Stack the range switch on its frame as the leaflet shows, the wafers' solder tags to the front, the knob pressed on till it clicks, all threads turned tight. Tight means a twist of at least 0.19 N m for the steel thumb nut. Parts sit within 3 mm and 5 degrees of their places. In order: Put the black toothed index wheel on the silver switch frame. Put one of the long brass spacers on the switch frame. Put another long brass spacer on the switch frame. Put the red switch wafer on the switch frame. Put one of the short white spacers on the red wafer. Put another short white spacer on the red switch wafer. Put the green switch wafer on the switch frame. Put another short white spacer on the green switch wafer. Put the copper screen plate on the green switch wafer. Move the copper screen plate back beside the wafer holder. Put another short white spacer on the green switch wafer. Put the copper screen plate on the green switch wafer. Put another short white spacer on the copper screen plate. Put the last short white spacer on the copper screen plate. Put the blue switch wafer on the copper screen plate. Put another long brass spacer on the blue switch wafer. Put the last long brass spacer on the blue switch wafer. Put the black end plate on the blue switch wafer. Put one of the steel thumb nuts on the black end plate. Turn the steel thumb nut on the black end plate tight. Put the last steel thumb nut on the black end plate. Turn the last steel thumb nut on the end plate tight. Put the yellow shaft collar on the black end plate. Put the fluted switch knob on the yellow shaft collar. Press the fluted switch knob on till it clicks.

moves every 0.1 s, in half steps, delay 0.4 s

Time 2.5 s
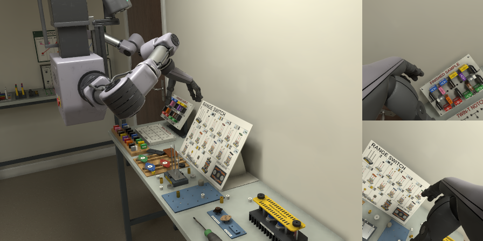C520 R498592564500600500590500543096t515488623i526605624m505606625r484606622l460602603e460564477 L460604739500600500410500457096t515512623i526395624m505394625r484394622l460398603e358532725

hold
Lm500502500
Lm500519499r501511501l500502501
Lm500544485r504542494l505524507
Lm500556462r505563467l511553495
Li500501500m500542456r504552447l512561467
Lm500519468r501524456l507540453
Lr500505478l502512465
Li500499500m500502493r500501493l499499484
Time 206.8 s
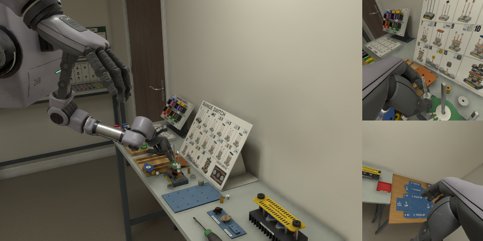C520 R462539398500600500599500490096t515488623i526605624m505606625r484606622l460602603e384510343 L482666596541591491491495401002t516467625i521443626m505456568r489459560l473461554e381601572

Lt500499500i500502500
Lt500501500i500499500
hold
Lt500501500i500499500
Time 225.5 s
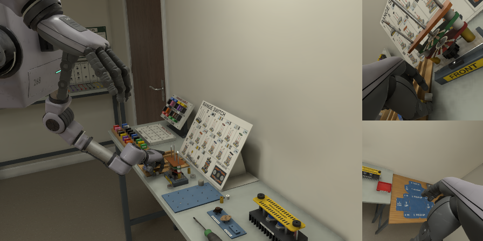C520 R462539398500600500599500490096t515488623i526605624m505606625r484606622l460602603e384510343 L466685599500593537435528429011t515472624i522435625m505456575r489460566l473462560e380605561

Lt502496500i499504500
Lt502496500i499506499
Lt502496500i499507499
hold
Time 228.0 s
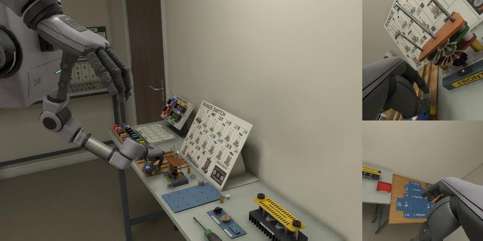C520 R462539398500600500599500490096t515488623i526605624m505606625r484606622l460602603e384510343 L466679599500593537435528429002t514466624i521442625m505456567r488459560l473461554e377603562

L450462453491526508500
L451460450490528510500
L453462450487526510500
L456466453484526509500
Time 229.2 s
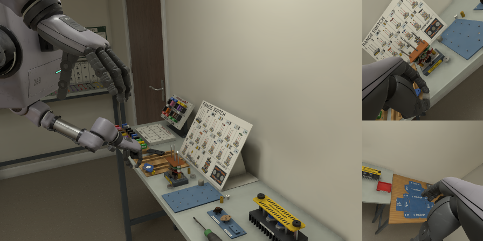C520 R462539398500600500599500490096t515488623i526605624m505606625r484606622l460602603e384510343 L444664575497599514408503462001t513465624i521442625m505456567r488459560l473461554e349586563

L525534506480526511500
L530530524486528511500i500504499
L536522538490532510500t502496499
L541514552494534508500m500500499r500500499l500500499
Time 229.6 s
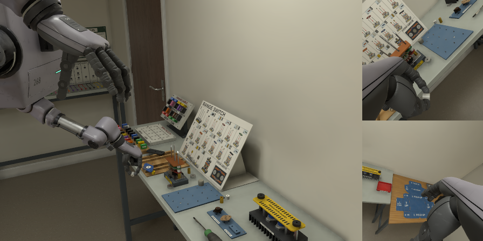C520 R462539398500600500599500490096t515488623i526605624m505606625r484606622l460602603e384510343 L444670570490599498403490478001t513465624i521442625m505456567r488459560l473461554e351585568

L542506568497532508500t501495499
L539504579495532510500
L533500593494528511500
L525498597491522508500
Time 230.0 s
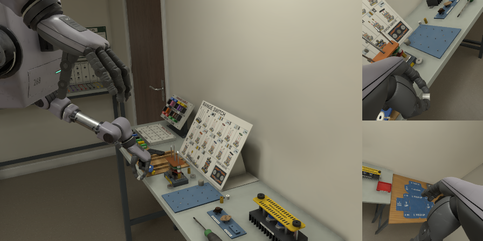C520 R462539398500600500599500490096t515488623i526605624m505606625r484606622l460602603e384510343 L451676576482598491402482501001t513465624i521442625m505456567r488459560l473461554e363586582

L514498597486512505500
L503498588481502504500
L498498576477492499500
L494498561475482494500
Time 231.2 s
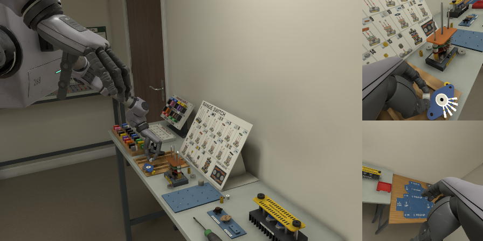C520 R462539398500600500599500490096t515488623i526605624m505606625r484606622l460602603e384510343 L459677619489592462401491508001t513465624i521442625m505456566r488459559l473461554e395571611

L491506525497476491500
L492504518497482494500
L497502508
hold
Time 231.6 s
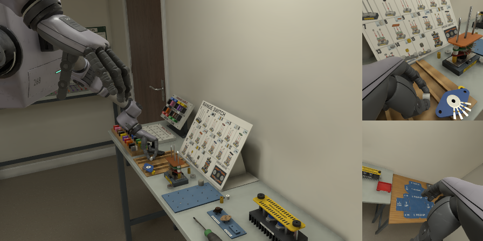C520 R462539398500600500599500490096t515488623i526605624m505606625r484606622l460602603e384510343 L458678625509589455402501483001t513465624i521442625m505456567r488459560l473461554e395572610

hold
hold
hold
hold
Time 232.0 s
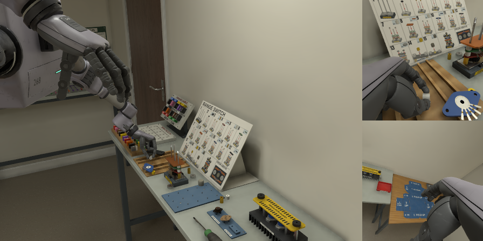C520 R462539398500600500599500490096t515488623i526605624m505606625r484606622l460602603e384510343 L457679628517588456404504472001t513465624i521442625m505456567r488459560l473461554e395574609

L500514500
L500530500
L503532497
L501524499501500499500
L500512500
hold
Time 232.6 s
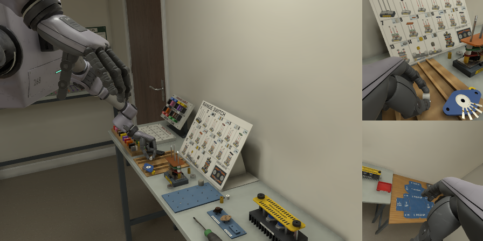C520 R462539399500600500599500490096t515488623i526605624m505606625r484606622l460602603e384510343 L457680629517588456404504472001t513465624i521442625m505456567r488459560l473461554e395575608

hold
Lt500499500i500502500
Lt499500500i500501500
Lt500501500i500499500
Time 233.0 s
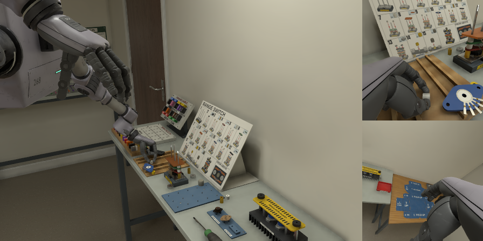C520 R462539398500600500599500490096t515488623i526605624m505606625r484606622l460602603e384510343 L457685628518588456404505472001t514465624i521442625m505456567r488459560l473461554e399580604

hold
L499504499t500502500i500499499
Lt500503500
Lt499507501i500495500
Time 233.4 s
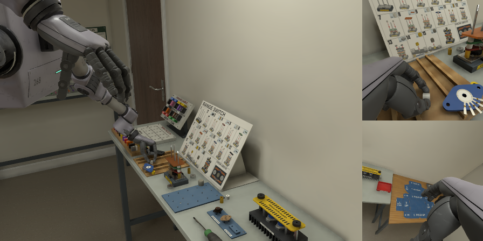C520 R462539399500600500599500490096t515488623i526605624m505606625r484606622l460602603e384510343 L457685628517588456404505472002t514465624i521441626m505456567r488459560l473461554e399580605

Lt500510501i501493500m500500503r500501503l500501502
Lt500512501m500500505r500501504l500501504
Lt500512501i500497500m500500505r500501505
Lt500510501m500500504l500500503
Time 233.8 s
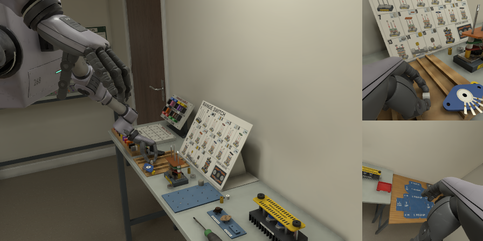C520 R462539399500600500599500490096t515488623i526605624m505606625r484606622l460602603e384510343 L457685628517588456404505472003t514466623i522440625m505456567r488459560l473461554e400580604

Lt499508501r500500502
L499494499
L499480499
L500474503500500503500t499500500
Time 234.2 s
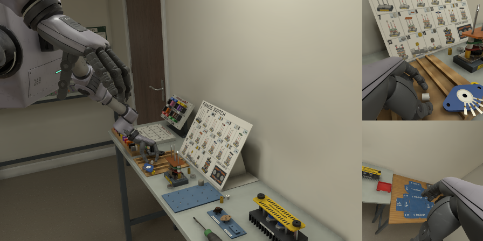C520 R462539399500600500599500490096t515488623i526605624m505606625r484606622l460602603e384510343 L457685628518588456404505472013t516473624i522433625m505456572r489460564l473462558e400581604

L504478513504504507500t500495500
L511482517510508513500t500494500
L519482520515512522500
L528484521520512525500
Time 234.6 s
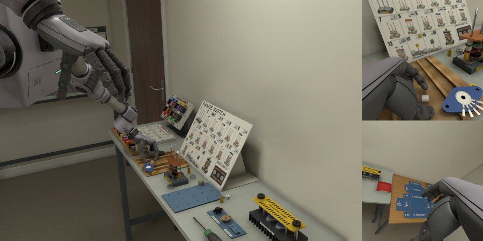C520 R462539398500600500599500490096t515488623i526605624m505606625r484606622l460602603e384510343 L457683628517588456404505472020t515480624i522433625m505456574r489460566l473462559e398578606

L534490515525512523500
L534496507526510522500
L535498500528506515500
L533500494531504509500
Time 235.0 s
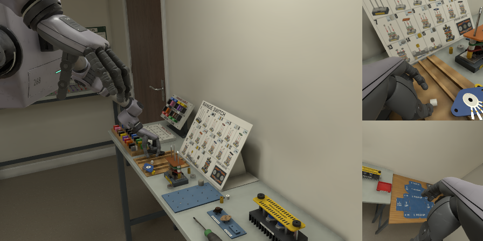C520 R462539398500600500599500490096t515488623i526605624m505606625r484606622l460602603e384510343 L459679632503593463402495479015t515474624i522433625m505456574r489460566l473462559e396572610

L526500487534502507500
L518498481534502504500
L501498477535502500500
L489496474537502495500
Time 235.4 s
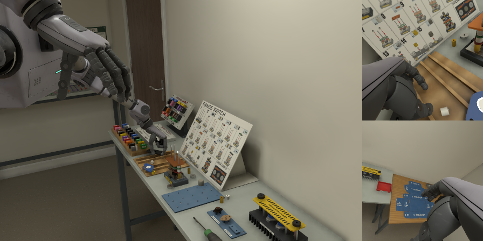C520 R462539398500600500599500490096t515488623i526605624m505606625r484606622l460602603e384510343 L466678634489598481403486483014t515474624i522433625m505456574r489460566l473462559e395572610

L478496474538502494500
L472494479538502494500
L469496488537504493500
L468498492538504491500
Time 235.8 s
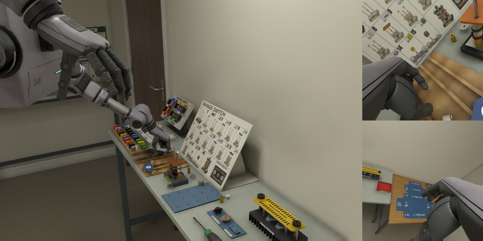C520 R462539398500600500599500490096t515488623i526605624m505606625r484606622l460602603e384510343 L469677632486599503403487481014t515474624i522433625m505456574r489460566l473462559e389579604

L468500495537504490500
L469502499537506490500
L473506501534508490500
L479510498530510488500
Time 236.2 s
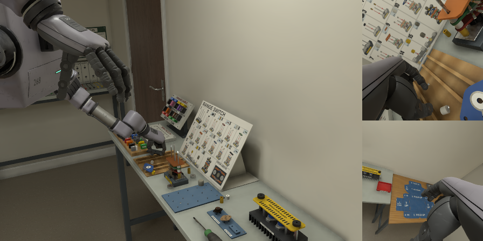C520 R462539398500600500599500490096t515488623i526605624m505606625r484606622l460602603e384510343 L463675628492594533402499481014t515474624i522433625m505456574r489460566l473462559e379582598

L487510498523510489500
L490510498516510493500
L496506498510508496500
hold
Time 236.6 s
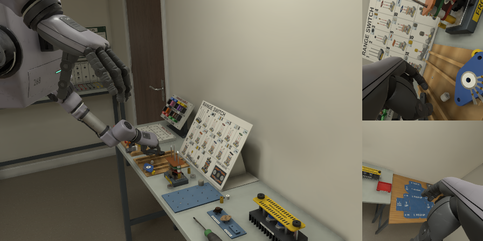C520 R462539398500600500599500490096t515488623i526605624m505606625r484606622l460602603e384510343 L458675629501583556401511487014t515474624i522433625m505456574r489460566l473462559e373584593

L500500500500500500500
hold
hold
L503512500500498500500
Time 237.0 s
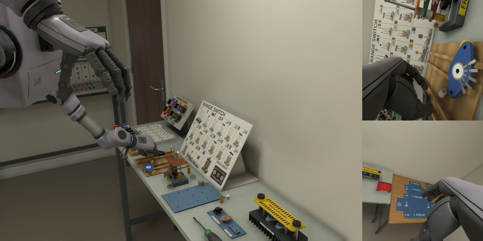C520 R462539398500600500599500490096t515488623i526605624m505606625r484606622l460602603e384510343 L456676628509576565402516494014t515474624i522433625m505456574r489460566l473462559e372585591

L506524497500494500500
L507532493
L506532492500496500500
L503526494
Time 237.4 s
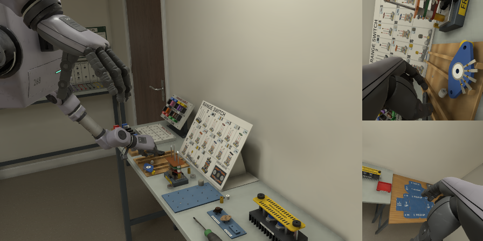C520 R462539398500600500599500490096t515488623i526605624m505606625r484606622l460602603e384510343 L456677629509576565401516494014t515474624i522433625m505456574r489460566l473462559e372585591

L503520494
L500510497
hold
Lt502500500
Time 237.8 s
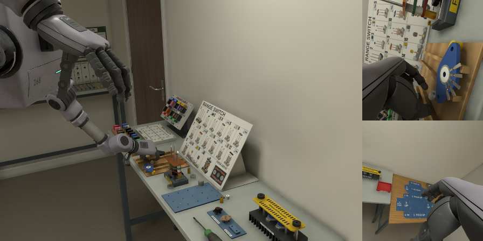C520 R462539398500600500599500490096t515488623i526605624m505606625r484606622l460602603e384510343 L458683627506576565402516491014t515474624i522433625m505456574r489460566l473462559e376590587

Lt502499500i500501500
Lt502496500i500504500
hold
Lt502496500i500504500
Lt502495500i500504500
Li500504500
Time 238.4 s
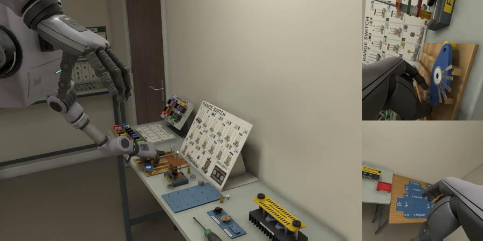C520 R462539399500600500599500490096t515488623i526605624m505606625r484606622l460602603e384510343 L458685627506576565402516491014t513473624i522433625m505456574r489460566l473462559e377592585

Lt502496500i500504500
L500502500t501496500i499505500
Lt501496500i500506500
Lt501496500i500506500
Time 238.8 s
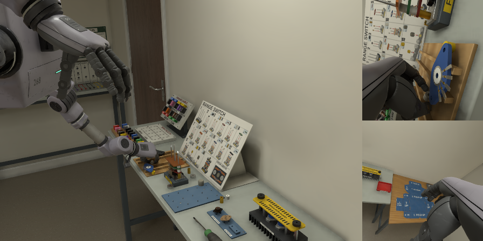C520 R462539399500600500599500490096t515488623i526605624m505606625r484606622l460602603e384510343 L458685627506576565402516491008t513470624i522437625m505456574r489460566l473462559e377592585

Lt501498500i500504499
Lt501494498i499507497m500500498r500500498l500500499
Lm500500497r500500497l500500497
Lt501492498i499509497m500500497
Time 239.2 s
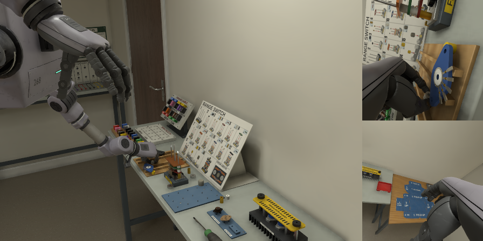C520 R462539398500600500599500490096t515488623i526605624m505606625r484606622l460602603e384510343 L458685627507576565402517491002t514466624i521441626m505456574r489460566l473462559e377592585

Lm500500497r500500497
Lt501494499m500500497r500500497l500500498
Lm500500497l500500498
L497502500
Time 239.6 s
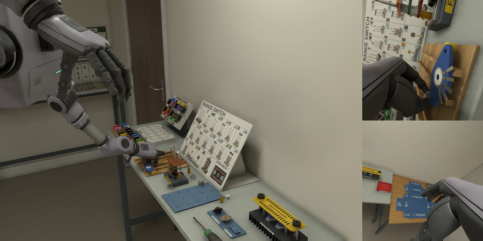C520 R462539399500600500599500490096t515488623i526605624m505606625r484606622l460602603e384510343 L458685627507576565402517491001t515465624i521442626m505456572r489460564l473462558e377592585

L497490500m500500498r500499499l500499498
L497480500499498501500
L507478499493496501500i500507498r500499499
L520484498487496501500t502494498i500506498l500500501
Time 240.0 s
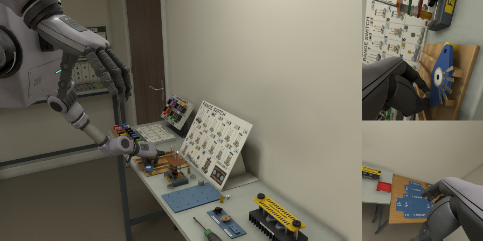C520 R462539398500600500599500490096t515488623i526605624m505606625r484606622l460602603e384510343 L458685627507576565402517491000t514465625i521442626m505456568r489460561l473462555e377592585

L534484495482494501500m500500501
L541484494474490502500r500500501
L547484492467490503500
L548484493465492503500
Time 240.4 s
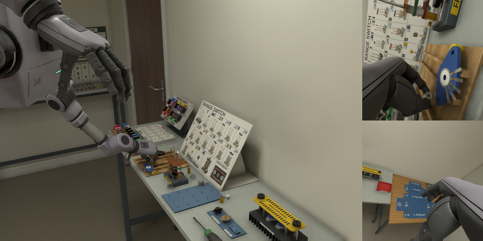C520 R462539398500600500599500490096t515488623i526605624m505606625r484606622l460602603e384510343 L458682627505577563402516489001t514465625i521443626m505456567r488459560l473461553e376591586

L544482494465496503500
L544482494465498503500
L540482496463500505500
L540480496463502505500
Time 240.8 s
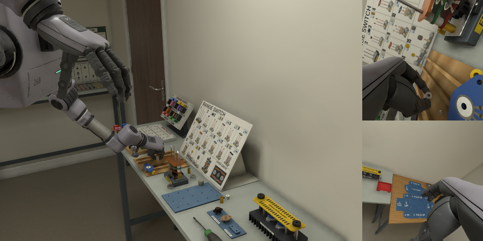C520 R462539398500600500599500490096t515488623i526605624m505606625r484606622l460602603e384510343 L466679625501588548403511481001t514465624i521443626m505456567r488459560l473461554e378591588

L537478498464506506500
L531480498464508506500
L528476501466512507500
L524476502466514507500
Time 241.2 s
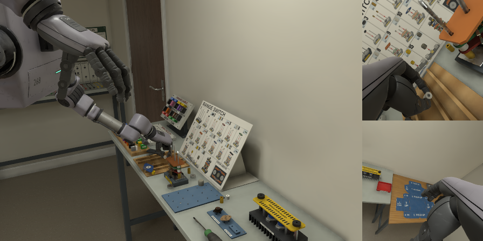C520 R462539398500600500599500490096t515488623i526605624m505606625r484606622l460602603e384510343 L476675623498597523403503477001t514465624i521443626m505456568r488459560l473461554e384588593

L523474501466516507500t502493498i500507498
L518472499467518509500t502492498m500500499r500500499
L516470499469520508500l500500499
L514468498469522508500
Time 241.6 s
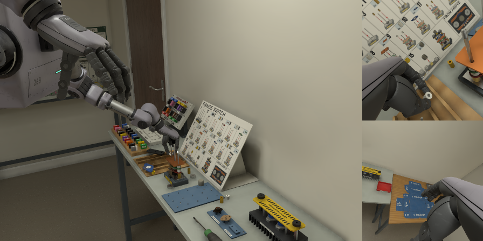C520 R462539398500600500599500490096t515488623i526605624m505606625r484606622l460602603e384510343 L482671621494600498402494484001t514465624i521443626m505456568r488459560l473461554e392581603

L510468493467522509500
L507468487467522509500
L505468482467522509500
L502468476467520509500
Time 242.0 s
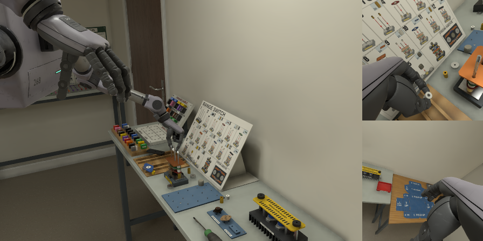C520 R462539398500600500599500490096t515488623i526605624m505606625r484606622l460602603e384510343 L486666621487597479401487497001t514465624i521442626m505456567r488459560l473461554e403574610

L500468465467516509500
L494466453466512507500
L490468440466504507500t501494499
L488474435467498506500t501493498i499508497
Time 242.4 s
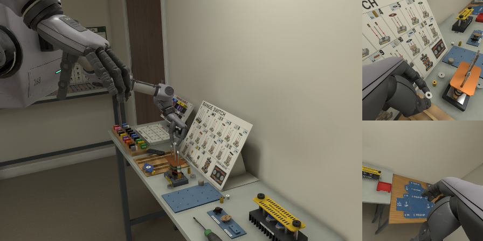C520 R462539398500600500599500490096t515488623i526605624m505606625r484606622l460602603e384510343 L488658618476588459403482519000t514465624i521442626m505456567r488459559l473461553e414574609

L488482440474494505500
L493488457484492501500
L496494476492494500500t502493498i499506498
Lt503494498
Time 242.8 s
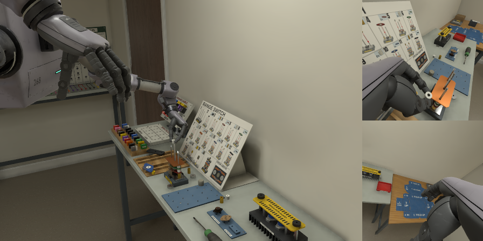C520 R462539398500600500599500490096t515488623i526605624m505606625r484606622l460602603e384510343 L487650608468574441406484531001t514465625i521442626m505456567r488459559l473461553e419575608

Lm500500501l500500501
Lr500500501
hold
L500500500501500501500
